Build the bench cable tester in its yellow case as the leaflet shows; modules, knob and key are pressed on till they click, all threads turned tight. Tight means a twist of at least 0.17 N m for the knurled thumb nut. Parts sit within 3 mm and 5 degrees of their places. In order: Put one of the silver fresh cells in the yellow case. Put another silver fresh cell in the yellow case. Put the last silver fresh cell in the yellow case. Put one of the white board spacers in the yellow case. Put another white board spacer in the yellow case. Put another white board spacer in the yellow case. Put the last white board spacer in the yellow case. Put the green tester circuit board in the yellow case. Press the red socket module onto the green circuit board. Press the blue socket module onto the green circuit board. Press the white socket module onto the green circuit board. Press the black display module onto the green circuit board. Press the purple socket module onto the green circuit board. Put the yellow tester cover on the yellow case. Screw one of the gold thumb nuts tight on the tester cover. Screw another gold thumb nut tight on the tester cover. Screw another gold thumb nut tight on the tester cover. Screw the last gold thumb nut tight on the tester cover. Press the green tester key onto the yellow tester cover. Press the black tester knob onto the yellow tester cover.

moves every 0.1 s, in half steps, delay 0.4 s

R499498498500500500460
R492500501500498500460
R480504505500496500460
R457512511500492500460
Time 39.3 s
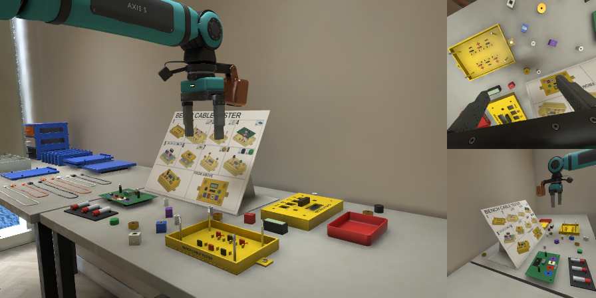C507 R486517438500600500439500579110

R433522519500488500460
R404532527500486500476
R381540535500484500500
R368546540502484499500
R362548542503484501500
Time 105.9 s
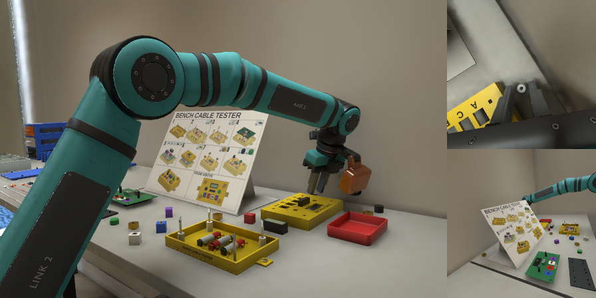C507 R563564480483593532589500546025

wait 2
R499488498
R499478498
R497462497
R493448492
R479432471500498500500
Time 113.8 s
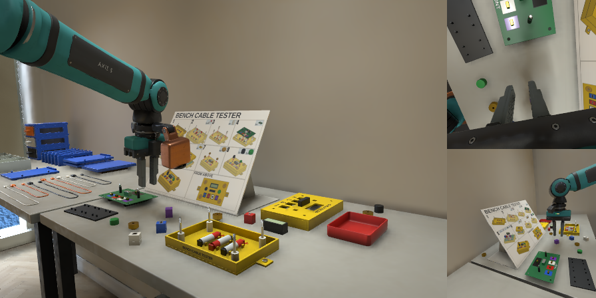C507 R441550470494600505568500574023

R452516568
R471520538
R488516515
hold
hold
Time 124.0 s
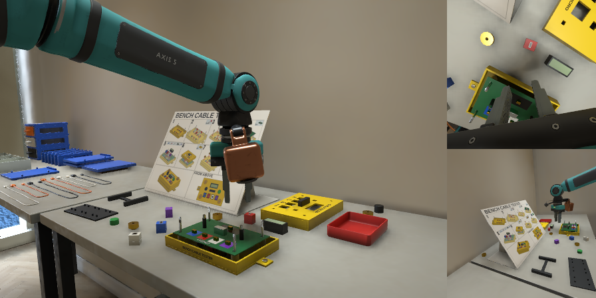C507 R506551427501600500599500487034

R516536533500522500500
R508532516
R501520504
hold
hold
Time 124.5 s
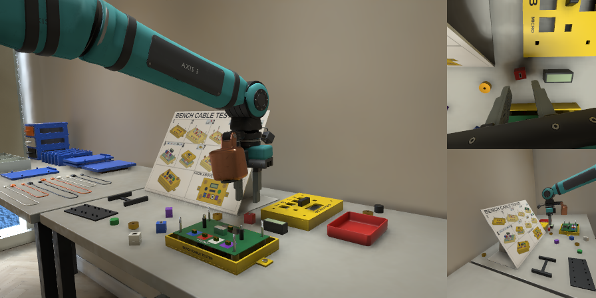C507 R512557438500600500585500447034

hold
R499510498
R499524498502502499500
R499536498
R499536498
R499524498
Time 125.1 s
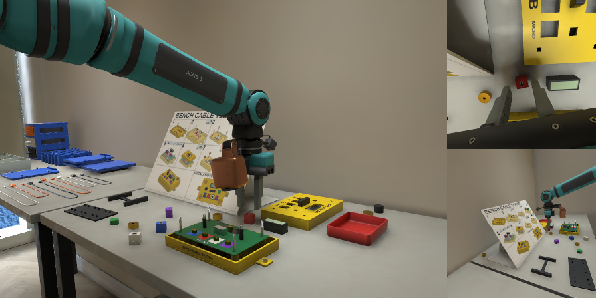C507 R512560439500600500584500446034

R499510498500500500476
hold
hold
hold
hold
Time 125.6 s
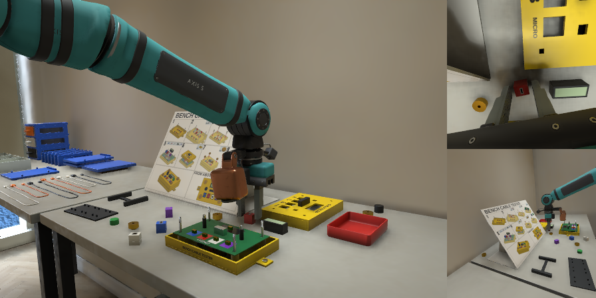C507 R512566439500600501584500445034

R497490499
R497480499
R497464497
R496454495
R488440483500498500500
R479430469500492500500
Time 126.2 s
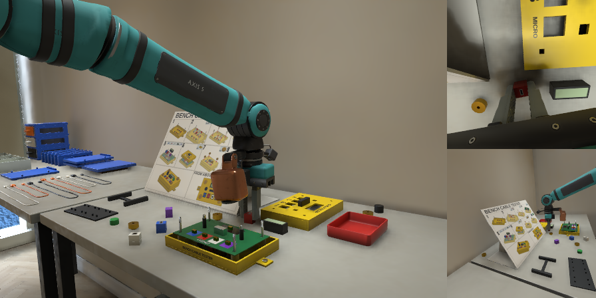C507 R512565439500600500584500445020

R466432451500470500500
R457444439500448500500
R452464430499428498500
R451478428499418498500
R459488438499412498500
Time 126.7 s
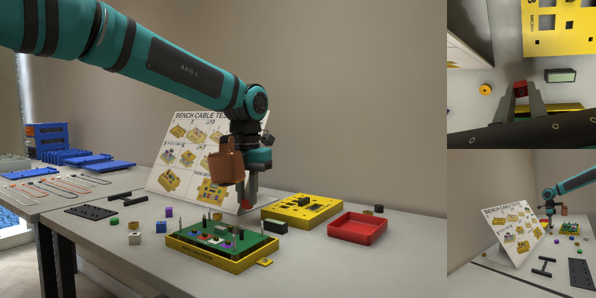C507 R509553435500600501586500450020

R466494451498410501500
R467498454498408501500
R462502447498408501500
R454502436500410500500
R449506427500414500500
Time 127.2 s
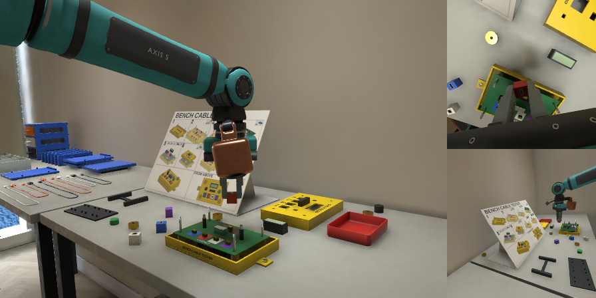C507 R500548421500600501600500506020

R449516427500430500500
R453528434500450500500
R467534454500474500500
R483532476
R495522491
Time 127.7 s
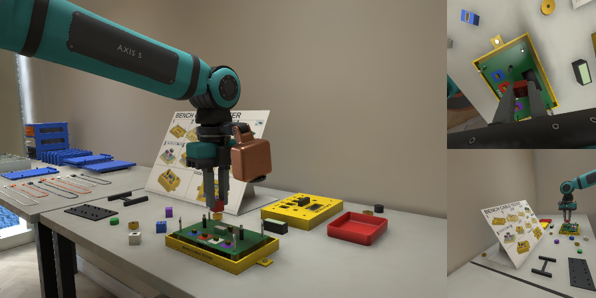C507 R491550408500600500576500565020

hold
hold
hold
R497500499
R497504499
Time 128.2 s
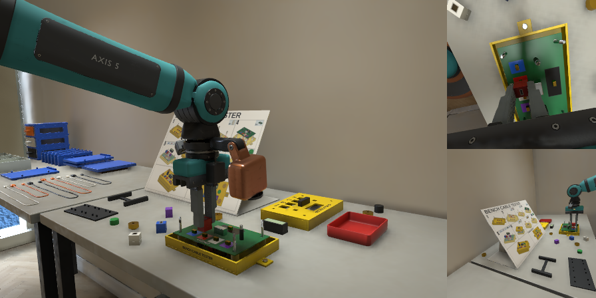C507 R487556403500600500568500573020

R497508499
R497508499
R497510499
R497510499
R497514499
R497518499
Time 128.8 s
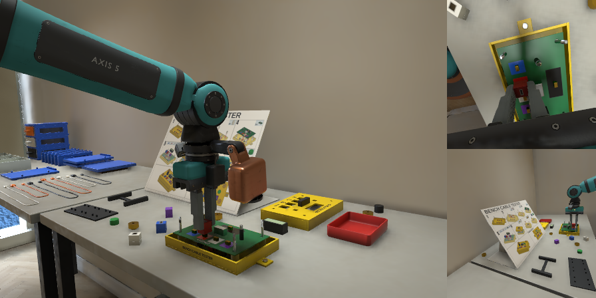C507 R487557402500600500568500573020

R497524499
R497528499
R497528499
R497530499
hold
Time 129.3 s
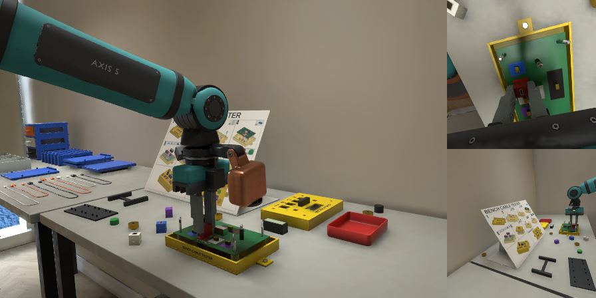C507 R487559402500600500568500573020

R497528499
R497518499
R497508499
R497506499
R497506499500498500500
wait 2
R497506499500500500500
hold
R497502499
R497498499500500500510
R497498499500500500504
hold
R500496500
hold
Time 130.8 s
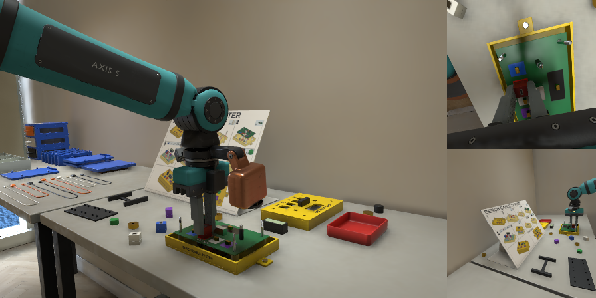C507 R487559402500600500568500574020

R499486498
R497476499
R495468504
R487464511500502500509
R466468531500512500500
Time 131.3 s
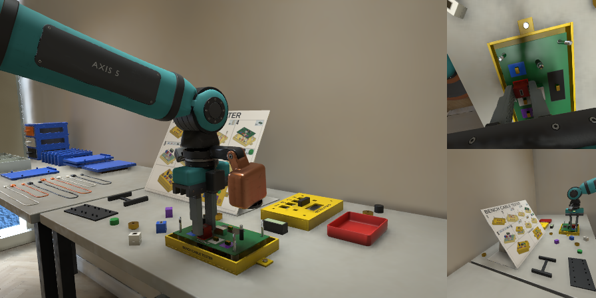C507 R487559402500600500567500574024

R448470552500526500500
R435480563500544500500
R437488562500556500500
R450496549500566500500
R459498540501568502500
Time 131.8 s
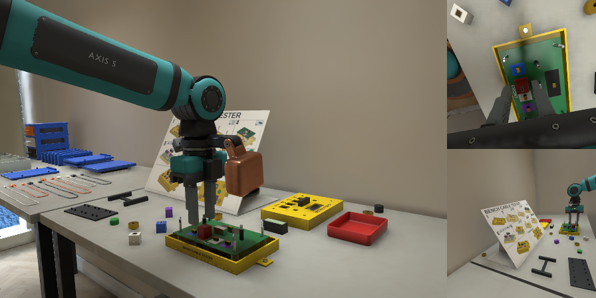C507 R484553405500600500570500571033

R454502544501570502500
R443506554503566501500
R435520563500552500500
R439534562500536500500
R456542543501518502500
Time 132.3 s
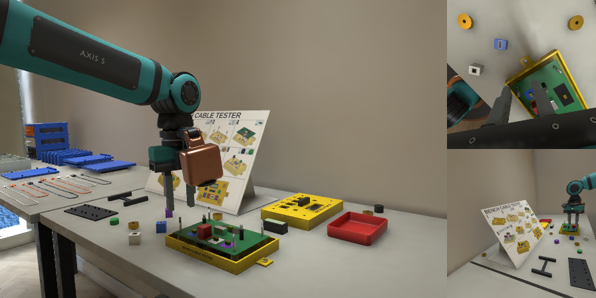C507 R472551418500600500595500531033

R476538521
R491524505
hold
R497502499500500500500
R499498498
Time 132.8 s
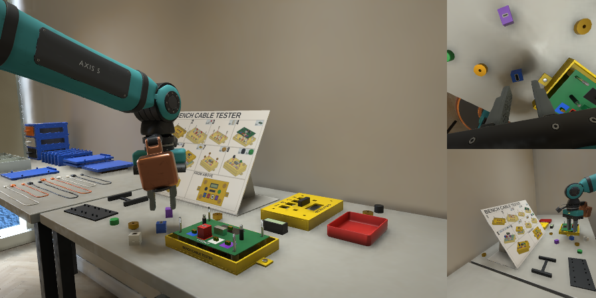C507 R462557429500600500600500505033

hold
R499500498
R499512498500498500500
R499524498
R499534498500496500500
R499534498
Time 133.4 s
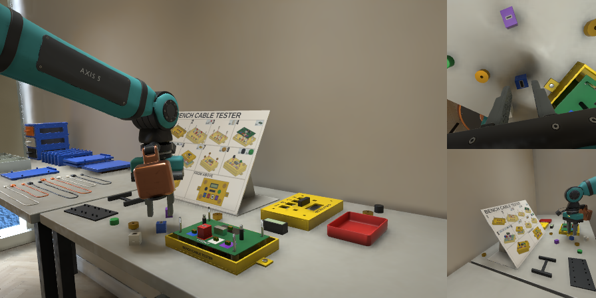C507 R461559429500600500600500504033

R499524498
R499510498502500499476
hold
R497498499
hold
